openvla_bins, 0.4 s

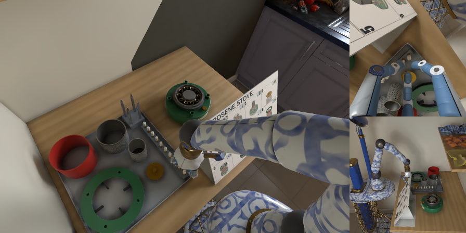R 43 171 678, -1 51 86, -58 70 -42, 20, tips 0 -18 146, 15 9 146, -15 9 146. Base. Camera 1636, 5 -54 -84

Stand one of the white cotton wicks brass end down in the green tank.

127 141 147 128 128 128 36 128 128 128 128 128 128 128 128 128 128 128 128
